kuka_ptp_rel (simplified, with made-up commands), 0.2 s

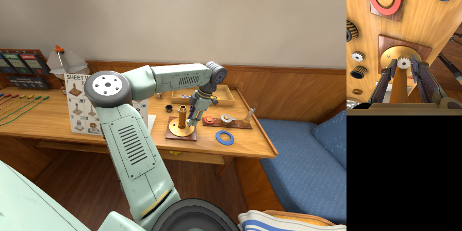R joints -66 116 88 105 69 99 17, 656 131 925, -14 21 -97, -83 -56 0, 35. Torso joints 604. Base. Camera 232 35 1340, 67 31 -67, 42 -91 0

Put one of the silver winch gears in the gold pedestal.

PTP_REL {A1 -0.11, A2 -0.12, A3 0.12, A4 0.19, A5 0.15, A6 -0.22, A7 -0.21}
GRIP(28.8)
